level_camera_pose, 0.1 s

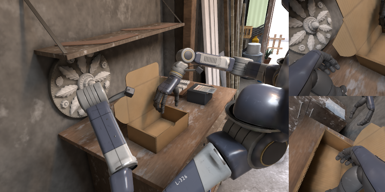R 86 444 817, -1 100 -3, -78 -2 -63, 79, tips 15 0 125, 21 94 126, 4 94 125, -12 94 122, -28 95 107. L -143 412 635, 13 98 17, 32 12 -94, 41, tips 15 -19 125, 21 -75 125, 4 -76 125, -13 -76 122, -28 -78 109. Base. Camera 559, -2 42 91, 100 6 0
R521611454499600497422498437079t500500500i500500500m500500500r500500500l500500500 L464603409513598517532512406041t500500500i500500500m500500500r500500500l500500500 B500500500

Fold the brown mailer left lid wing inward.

R518611451500600499419499441079l500500499 L460602418513598517531512406042
